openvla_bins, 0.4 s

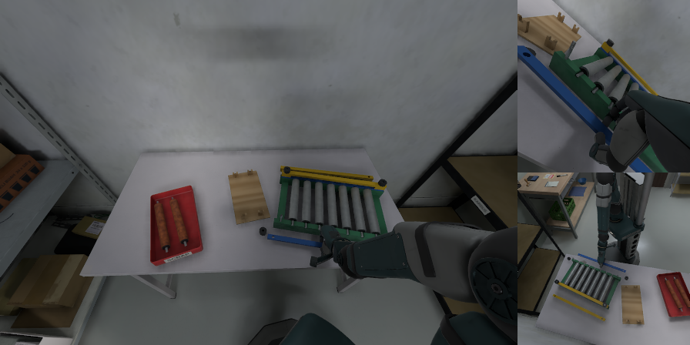R 222 257 707, -2 65 76, 11 -75 65, 6, tips 18 32 107, 18 60 108, 6 45 63. Base. Head 48 49. Camera 742, 0 -66 -75

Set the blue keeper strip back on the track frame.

131 95 98 128 129 129 0 128 128 128 128 128 128 128 128 128 128 128 128 128 128
